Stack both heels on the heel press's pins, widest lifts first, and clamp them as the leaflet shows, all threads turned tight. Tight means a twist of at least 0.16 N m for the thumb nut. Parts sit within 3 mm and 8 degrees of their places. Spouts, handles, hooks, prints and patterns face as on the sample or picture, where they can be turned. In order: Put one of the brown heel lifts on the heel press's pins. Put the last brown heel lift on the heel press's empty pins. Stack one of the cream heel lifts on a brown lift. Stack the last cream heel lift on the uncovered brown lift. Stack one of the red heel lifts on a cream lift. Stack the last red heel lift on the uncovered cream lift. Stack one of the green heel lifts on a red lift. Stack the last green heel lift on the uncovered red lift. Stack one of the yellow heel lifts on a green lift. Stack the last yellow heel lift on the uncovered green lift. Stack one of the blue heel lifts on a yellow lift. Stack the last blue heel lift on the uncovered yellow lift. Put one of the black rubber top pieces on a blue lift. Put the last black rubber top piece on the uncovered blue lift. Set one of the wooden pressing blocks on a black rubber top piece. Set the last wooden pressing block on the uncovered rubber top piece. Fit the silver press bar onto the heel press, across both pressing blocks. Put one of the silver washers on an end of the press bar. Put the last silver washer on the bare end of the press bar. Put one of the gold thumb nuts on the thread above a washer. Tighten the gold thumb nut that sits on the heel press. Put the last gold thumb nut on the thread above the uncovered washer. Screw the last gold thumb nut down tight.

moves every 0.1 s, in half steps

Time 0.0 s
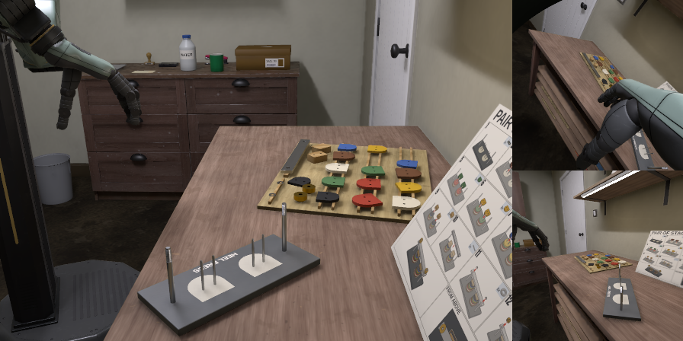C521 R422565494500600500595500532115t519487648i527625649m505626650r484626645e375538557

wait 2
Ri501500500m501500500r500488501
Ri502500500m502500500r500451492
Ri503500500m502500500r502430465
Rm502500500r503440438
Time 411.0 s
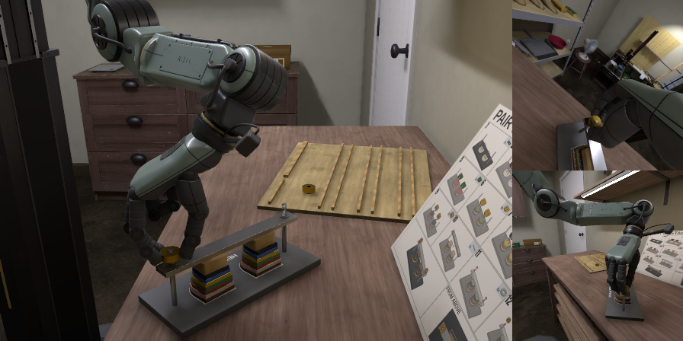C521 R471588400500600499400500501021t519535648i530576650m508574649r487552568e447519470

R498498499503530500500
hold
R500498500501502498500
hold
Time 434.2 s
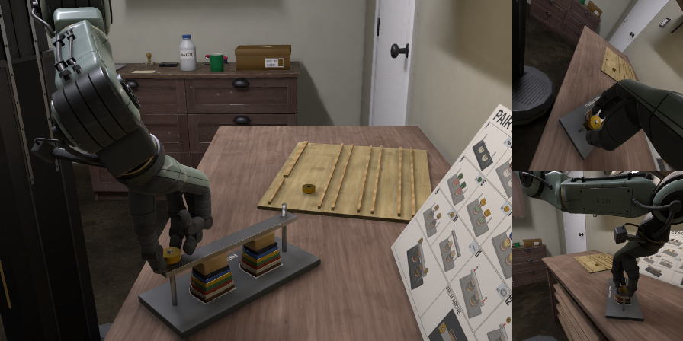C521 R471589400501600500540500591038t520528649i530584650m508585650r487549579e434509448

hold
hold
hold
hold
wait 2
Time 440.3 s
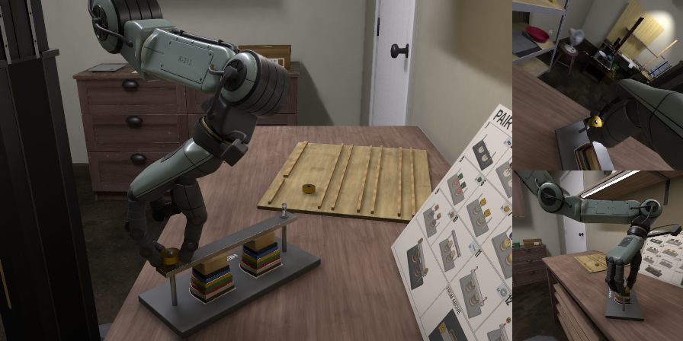C521 R471589400500600500401500513021t520535649i531574650m508575650r487552568e449516466

hold
hold
R500498500500496500500t501504499i499496499m500498500
R500498500500488500500t500501500i499500500m500499500
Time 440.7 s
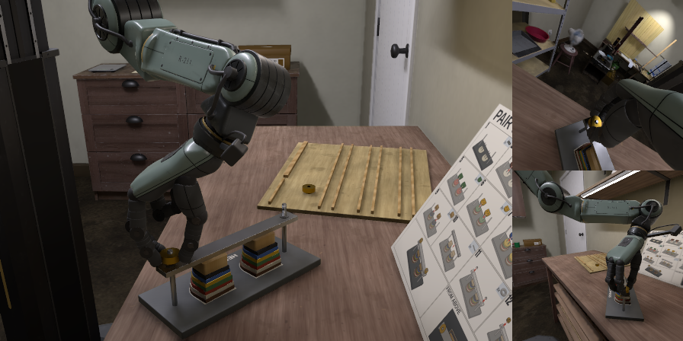C521 R471589400500600500401500513021t520535649i531574650m508575650r487552568e449516466

R500498500500472500500t500499500i500501500m500501500
R502498501500452500500
R502500501500434500500t500499500i500501500m500501500
R499502502500422500500t500499500m500501500
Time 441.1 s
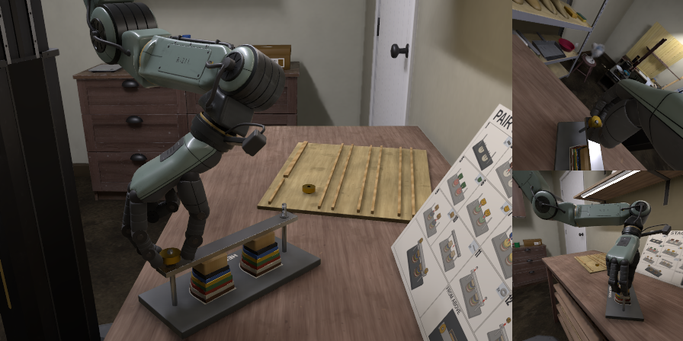C521 R471589400500600500402500478024t520533649i531576651m508577650r487552568e444523475

R499502502498416499500t500495500i499504500m500505500
R499500502498416499500t499493500i499510499m500507500r500498505
R499500502499418502500t499496500i500509499r500497508
R500502500497422500500i500505500r500497508
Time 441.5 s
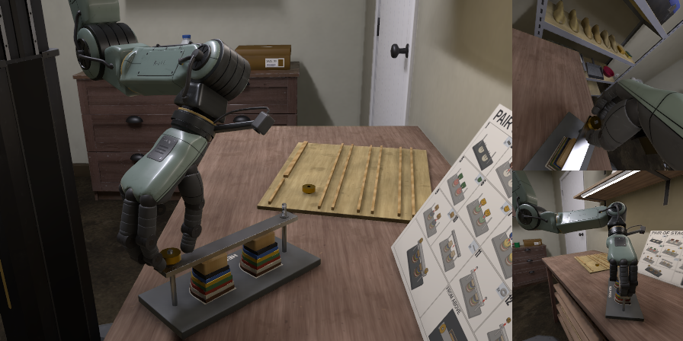C521 R471589400499600501435500424037t520527649i530584650m508583650r487549572e431532490

R500502500498426499500i501500500r500499507
R499502502498428499500i500499500
R499502502498434499500i500499500
R500500500500442497500r500500501
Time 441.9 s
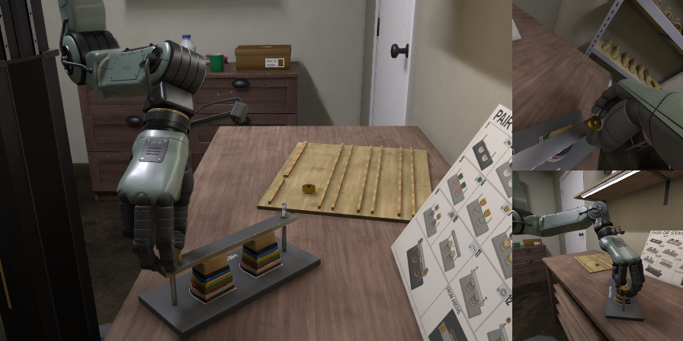C521 R471589400499600500484500401038t519528649i531585650m508584650r487548579e421535500

R500500500501444498500r500500501
R500502500500444500500
R500502500498446499500
R500500500500448497500
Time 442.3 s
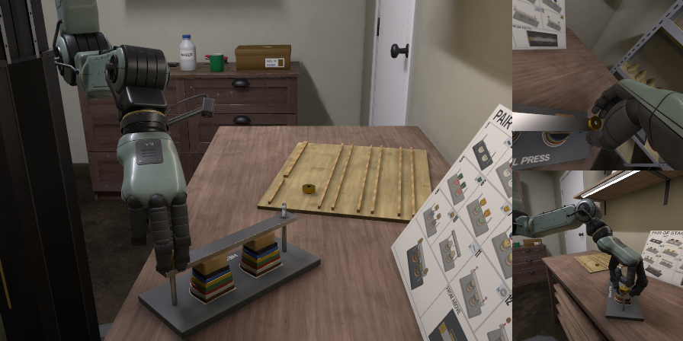C521 R471589400499600500527500404037t519528649i531584650m508584650r487548580e416536502

R499500502501448498500
R500500500500448500500
R500502500500448500500
R498500499500448500500
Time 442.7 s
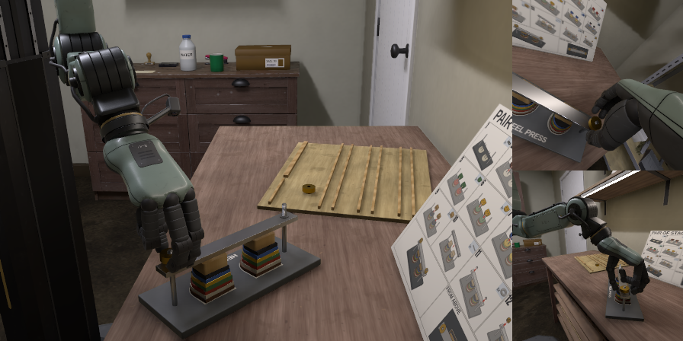C521 R471589400500600500563500422037t519528649i531584650m508584650r487548580e416536500

R498500499500446500500
R500500500501444498500
R500500500501438498500
R498500499502434501500
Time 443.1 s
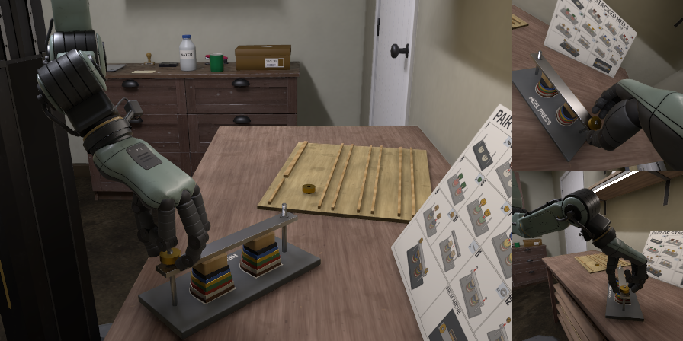C521 R471589400500600499590499457037t519528649i531584650m508584650r487548580e417534491

R498500499502432501500
R500500500502428501500
R500502500502422501500
R500500500502416501500
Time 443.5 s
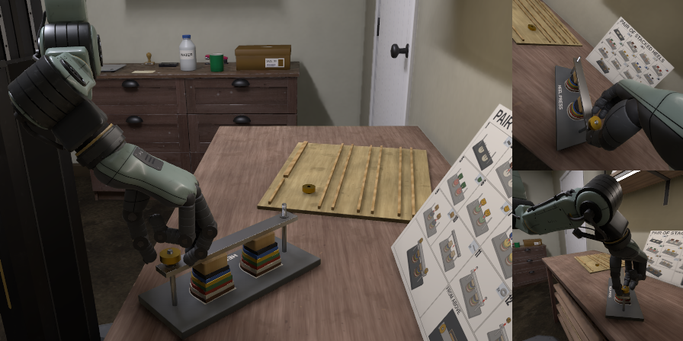C521 R471589400500600499599500512037t519528649i531584650m508584650r487548580e420528475

R500500500502414501500
R500500500502414501500
R500500500502414501500
R502498501500416503500
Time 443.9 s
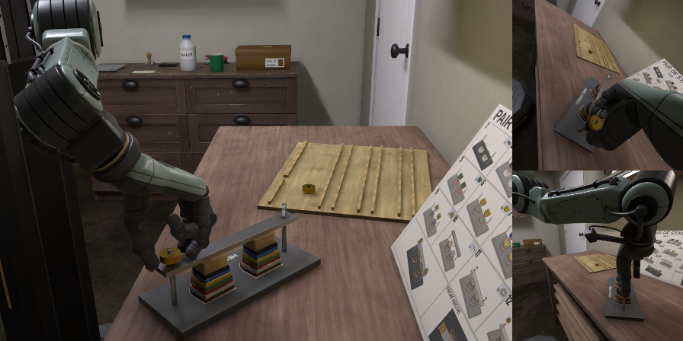C521 R471589400501600499571500571037t519528649i531584650m508584650r487548580e428517455

R500498503500432503500
R499498502500452503500
R499498502500474503500
hold
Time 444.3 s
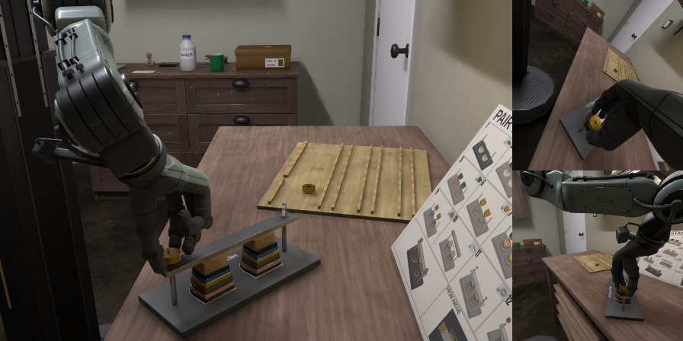C521 R471589400501600500539500592037t519528649i531584650m508584650r487548580e435508447

R499500502502500501500
hold
hold
hold
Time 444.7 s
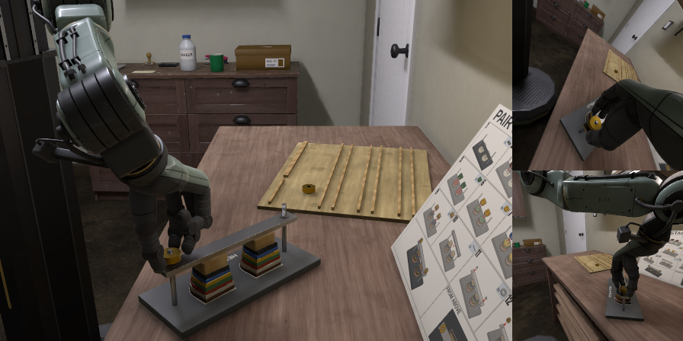C521 R471589400500600500539500592037t519528649i531584650m508584650r487548580e435508447

R500500500
Rt500503500i500496500m500497500
Rt500506500i500494500m500495500
Ri500494500m500495500
Rt500505500i500494500m500494500
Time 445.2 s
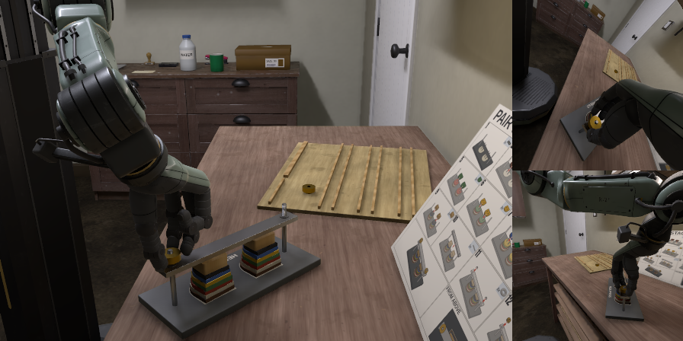C521 R471589400500600500539500592028t520532649i531579650m508580650r487548580e435507447

Rt500505500i500494500m500494500
Rt500499500i500494500m500494500
Rt500499500i500499500m500494500
Rt500504499i499497499m500499499
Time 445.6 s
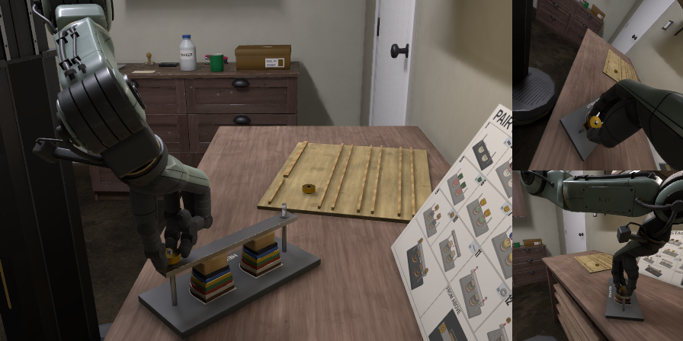C521 R471589400500600500539500592023t519532649i531575651m508574651r487548580e435508447

Rt501511497i499496498m500498498r500500498
Rt501514497i499494498m500497498r500500496
R500500500500508500500t501511498
R500500500500530500500t501509498r500500496
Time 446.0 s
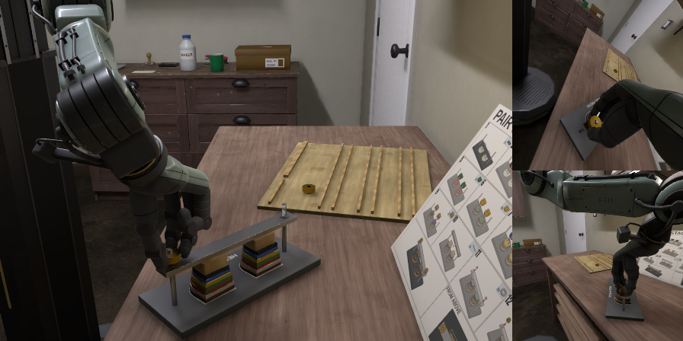C521 R471589400500600500541500591021t519535649i531575650m509575650r487548576e435508447

R500500500500552500500r500500497
R500500500500570500500t502510497r500500497
R500500500498580499500t502511497i499493498m499495498r500501497
R500500500498584499500t502512497r500501497
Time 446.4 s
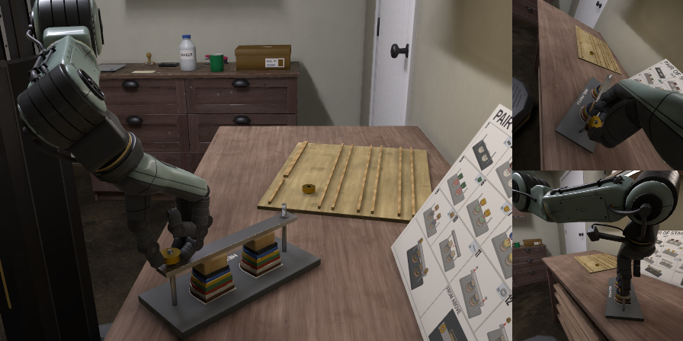C521 R471589400500600500580500560021t519535648i531575650m508574650r487549573e426519459

R499500502500586500500r500501497
R500500503500586500500i499492498r500501497
R502500501498586499500
R500500500498580499500
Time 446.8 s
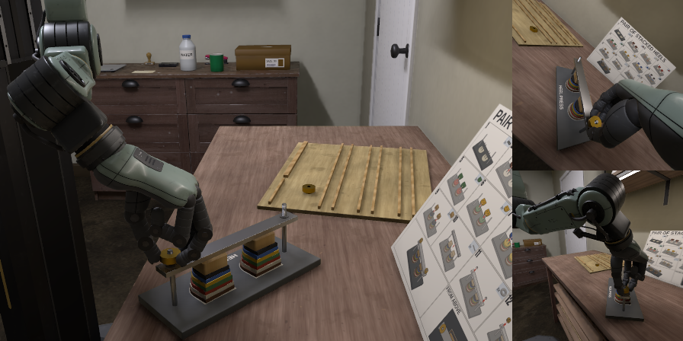C521 R471589400500600501600500497020t519535648i532575650m508574650r487550569e419530478

R500500503497572500500i498493498r500502498
R502500501499570502500
R500500500499566502500
R500500500497560500500
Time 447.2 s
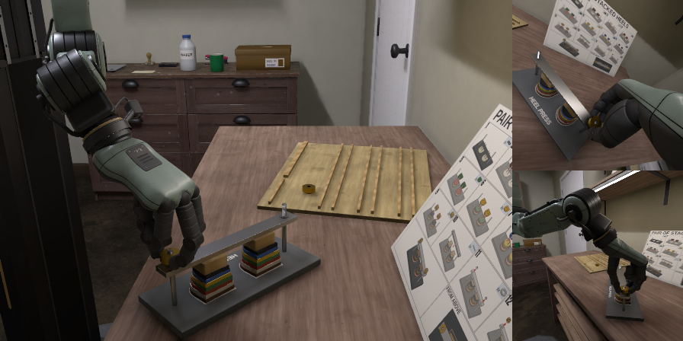C521 R471589400500600501584500446020t518535648i531575650m508574650r487552567e417535493

R502500501497556500500
R502500501500554500500
R500500500500554500500
R500498500499554502500
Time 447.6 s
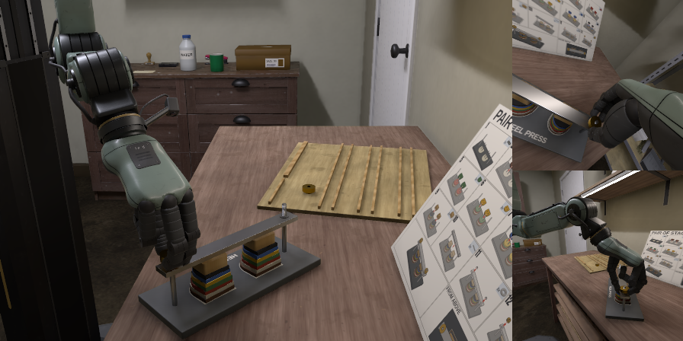C521 R471589400501600501553500416020t518535648i531575650m508574650r487552567e416536501

R502498501499554502500
R502500501499554502500t504512497
R502500501502552501500
R500498500502552501500
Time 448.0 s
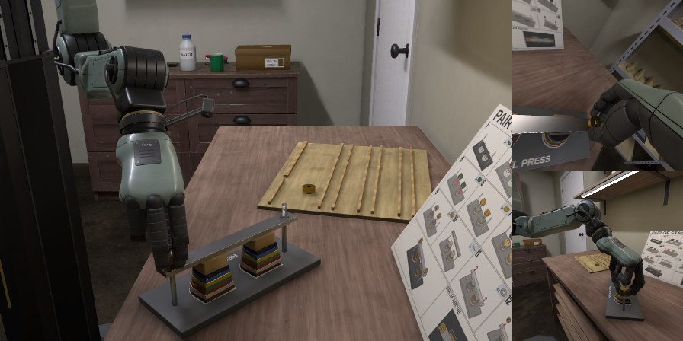C521 R471589400501600500515500401020t519535648i531575650m508574650r487552567e417536502

R502498501500554500500
R502500501499558502500
R502498501502562501500
R502498501502566501500
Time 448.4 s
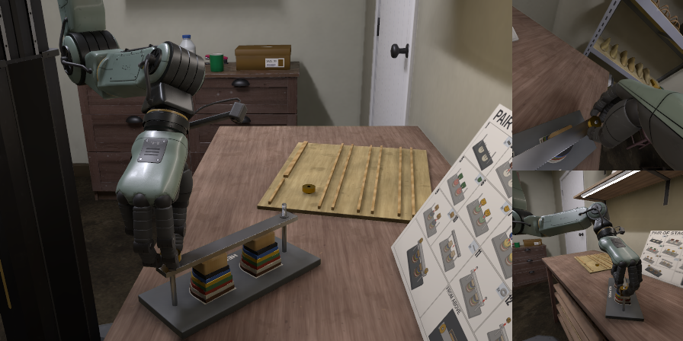C521 R471589400501600500471500404020t520535648i531575650m508574650r487552567e422535498

R503500500502572501500
R503500500502576501500
R502498501502578501500
R500498500503582500500
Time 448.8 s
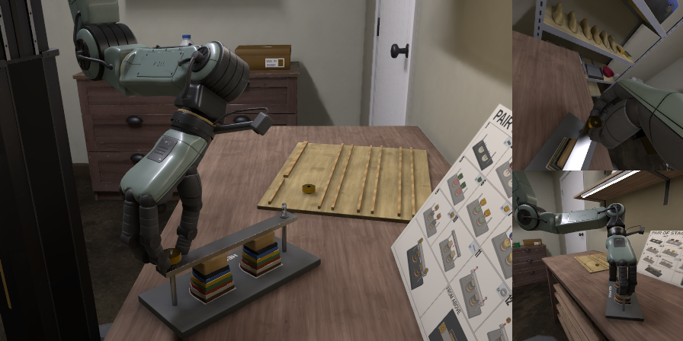C521 R471589400501600499424500436020t517535648i531575650m508575650r487552567e434531488

R501500498503584500500
R501498498504582501500
R500498500504580501500m500493497
R500498503502564501500
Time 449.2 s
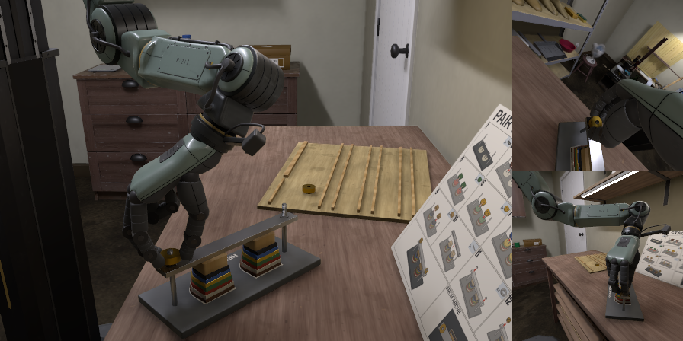C521 R471589399500600499400500493019t518536648i531573650m508576650r487552567e446520471

R499498504502544501500
R498498506503524500500
Rt507511498m500491497
hold
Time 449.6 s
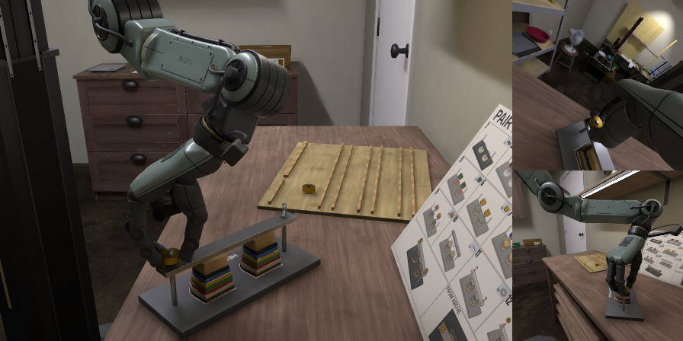C521 R471589400500600500401500514020t517535648i531574650m508575650r487552567e449516466

hold
Rt506513497i498493498m499495498
hold
R501500498
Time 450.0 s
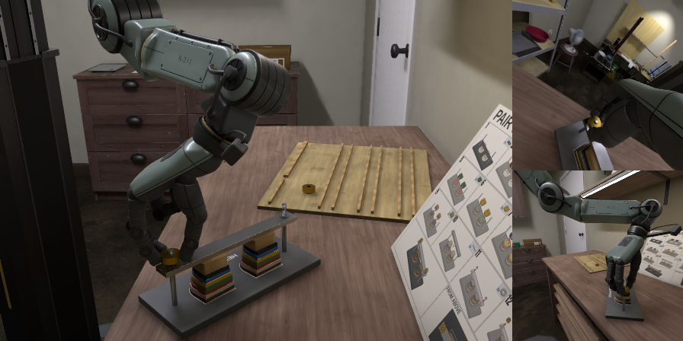C521 R471589400500600500401500514020t519534649i531575650m508573649r487552567e449516466

R501502498
hold
hold
R501502498500498500500t503507499i499496499m500498499
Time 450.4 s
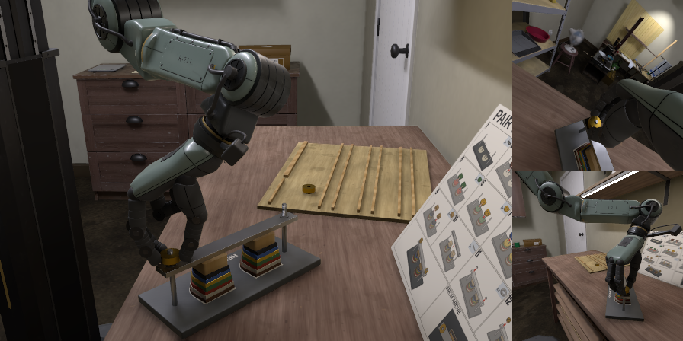C521 R471589400500600500401500513020t519535649i531575650m507574649r487552567e449516466

R501502498500490500500t500501500i500499500m500499500
R501502498500472500500t500499500i500501500m500501500
R501502498498452499500
R500502500498434499500t500499500i500500499m500501500
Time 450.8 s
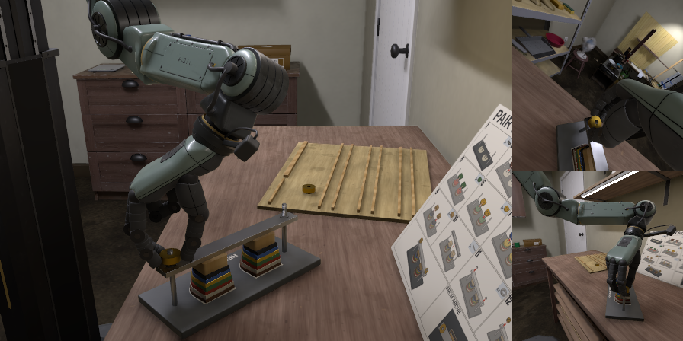C521 R471589400500600500400500492023t519534649i531577651m507575650r487552567e446520471

R502500501500422500500t500498500i500501500m500501500
R502500501500418500500t500495500i500505500m500504500
R500500500498414499500t500493500i500509500m500509500r500498505
R500500500497416500500t501496500i500507500m501509500r500496508
